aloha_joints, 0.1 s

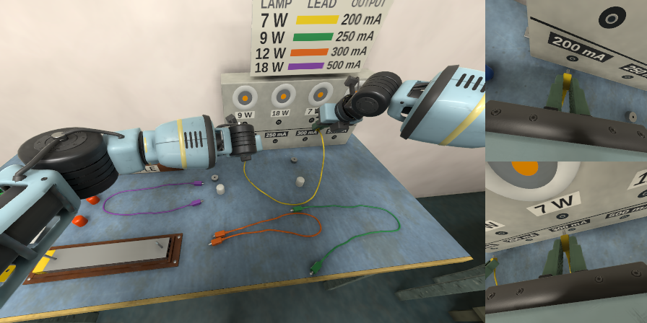R joints 131 46 -103 90 76 -52 -134, 691 -258 142, 60 15 -79, 11 -99 -10, 12. L joints 116 10 -98 81 45 -68 -86, 668 -8 54, 67 -5 -74, 12 -98 17, 12. Torso joints 359. Base. Head 0 46. Camera 212 0 461, 70 0 -72, 0 -100 0
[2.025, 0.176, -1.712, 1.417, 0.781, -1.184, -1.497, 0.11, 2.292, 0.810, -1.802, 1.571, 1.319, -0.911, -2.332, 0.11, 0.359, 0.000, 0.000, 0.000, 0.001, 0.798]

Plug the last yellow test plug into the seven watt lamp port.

[2.024, 0.174, -1.711, 1.410, 0.782, -1.181, -1.502, 0.00, 2.290, 0.805, -1.800, 1.560, 1.323, -0.910, -2.338, 0.00, 0.359, 0.000, 0.000, 0.000, 0.001, 0.798]
